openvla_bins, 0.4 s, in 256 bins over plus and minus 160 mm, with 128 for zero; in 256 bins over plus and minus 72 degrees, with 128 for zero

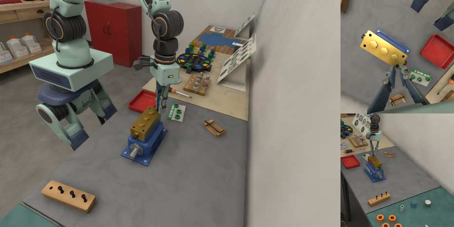R -36 -26 627, -11 75 65, -44 -62 65, 14. Base. Camera 541, 10 -76 -64

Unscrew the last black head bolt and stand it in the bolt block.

113 128 126 128 126 126 25 128 128 128
